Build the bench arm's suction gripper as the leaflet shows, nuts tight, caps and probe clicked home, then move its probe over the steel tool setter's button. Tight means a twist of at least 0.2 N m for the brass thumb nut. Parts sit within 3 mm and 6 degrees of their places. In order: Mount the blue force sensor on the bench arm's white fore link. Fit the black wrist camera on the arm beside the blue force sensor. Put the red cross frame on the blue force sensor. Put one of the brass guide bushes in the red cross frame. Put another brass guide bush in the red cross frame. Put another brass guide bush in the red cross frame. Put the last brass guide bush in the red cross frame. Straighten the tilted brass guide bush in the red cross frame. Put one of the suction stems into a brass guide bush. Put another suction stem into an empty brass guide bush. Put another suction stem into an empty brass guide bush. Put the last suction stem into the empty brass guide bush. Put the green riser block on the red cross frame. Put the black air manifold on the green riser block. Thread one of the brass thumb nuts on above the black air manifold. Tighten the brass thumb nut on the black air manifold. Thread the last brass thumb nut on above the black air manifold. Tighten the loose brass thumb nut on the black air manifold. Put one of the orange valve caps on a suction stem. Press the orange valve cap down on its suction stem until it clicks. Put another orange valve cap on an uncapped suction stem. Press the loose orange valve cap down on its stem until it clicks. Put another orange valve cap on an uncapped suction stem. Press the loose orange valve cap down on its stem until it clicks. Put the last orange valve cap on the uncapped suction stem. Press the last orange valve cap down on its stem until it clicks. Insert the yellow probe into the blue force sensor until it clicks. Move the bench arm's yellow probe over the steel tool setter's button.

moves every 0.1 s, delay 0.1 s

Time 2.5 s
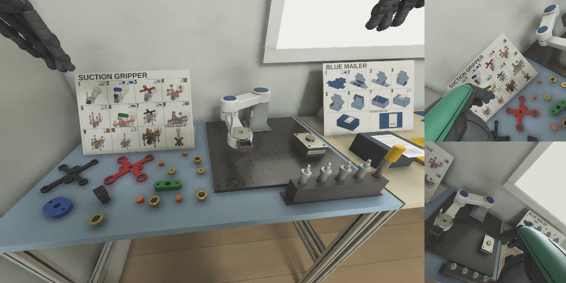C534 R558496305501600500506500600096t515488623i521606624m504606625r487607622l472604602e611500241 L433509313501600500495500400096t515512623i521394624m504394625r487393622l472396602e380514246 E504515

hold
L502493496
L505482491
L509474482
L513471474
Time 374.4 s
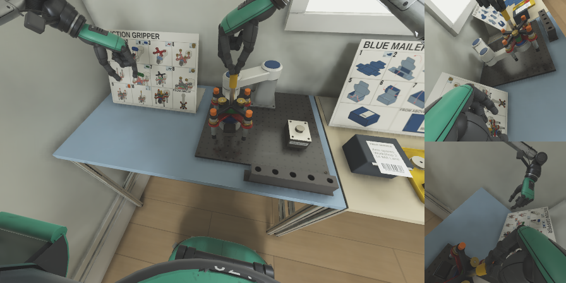C553 R511549342499600500402499519000t515540624i524549625m506549624r490540565l479539559e588532282 L430565366500600501404500472021t515478624i515428626m506457574r490460566l478461560e387528283 E511545

R501519500r500500497l500500498
R501518501499500500500r500501498l500500498
R501518500e503506498
R501520500e503507498
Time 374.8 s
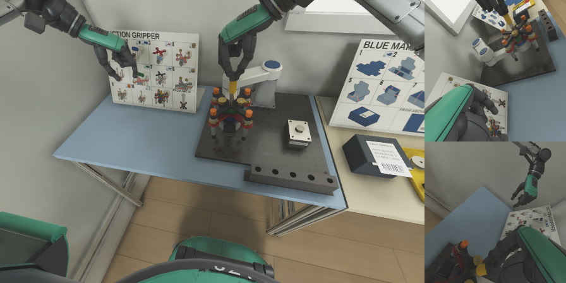C553 R511553342499600500402499519000t515539624i524549625m506548624r490540562l479540556e589534281 L430565366500600501404500472021t515478624i515428626m506457574r490460566l478461560e387528282 E511545

R501521500e503508498
R500521500e503509498
R500519500
R501517500
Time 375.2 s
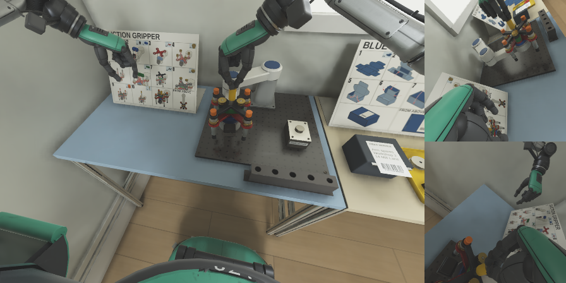C553 R511560342499600500402499519000t515539624i524548625m506548624r490541561l479540556e590537281 L430565366500600501404500472021t515478624i515428626m506457574r490460566l478461560e387528283 E511545

R501515500
R501513500
R501510501
R501510501
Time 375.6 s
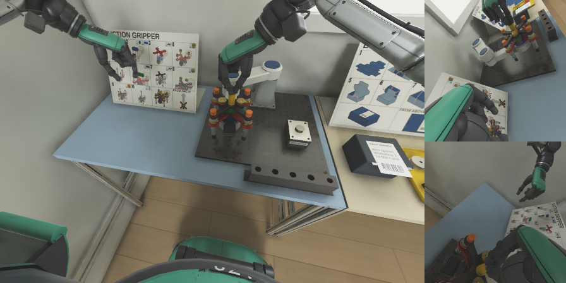C553 R511563342499600500402499519000t515539624i524548625m506548624r490541561l479540556e590538281 L430565366500600501404500472021t515478624i515428626m506457574r490460566l478461560e387528283 E511545

hold
R501507501
R501505501
R501502501
R501499501
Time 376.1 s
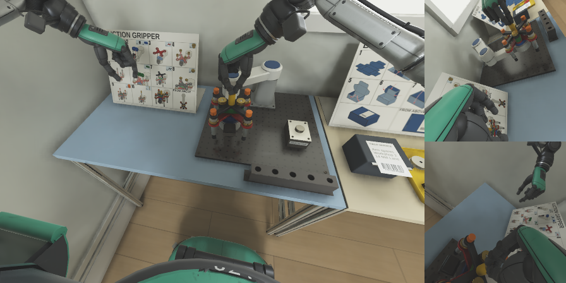C553 R511563341499600500402499519000t515539624i524548625m506548624r490541561l479540556e590538281 L430565366500600501404500472021t515478624i515428626m506457574r490460566l478461560e387528283 E511545

hold
R500499500t501507498i499498499
Rt501508498m499498499r500500499l500501499
Rt501509497i498497498m499497498r500501498
Ri498496499
R500499500t500504498i499500500m500501499r499500500
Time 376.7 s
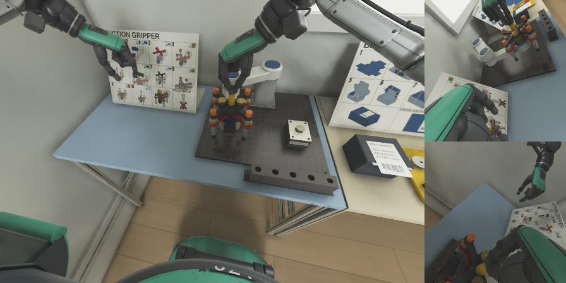C553 R511562341499600499402499519000t515541624i524549625m506549624r490541561l479540555e590538280 L430565366500600501404500472021t515478624i515428626m506457574r490460566l478461560e387528282 E511545

Rt500494500i502511501m501511501r500500502l501499503
R500499500t500486501i501516500m500517501
Rt500486501i501512499m500516501r500500502l500499504
R500500500i499509500r500500502
